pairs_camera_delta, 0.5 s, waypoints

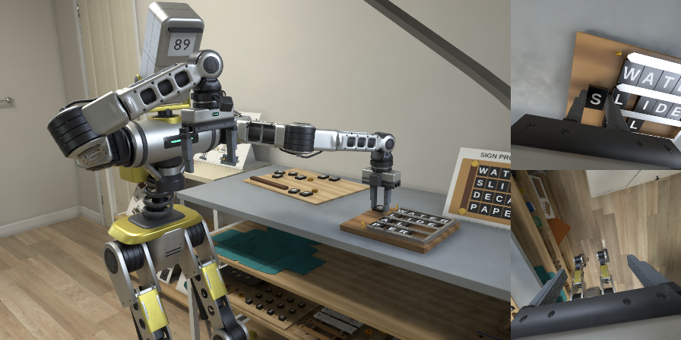R -98 -18 969, 4 97 24, -70 20 -68, 110. L 400 117 1406, 4 97 24, 71 15 -69, 33. Base. Camera 519, -4 -97 -24

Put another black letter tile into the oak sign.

R: position x=+0 y=+0 z=+0 | L: position x=+6 y=+19 z=+0 grip=-8 | base forward=+0 left=+0 turn_left=+0.0
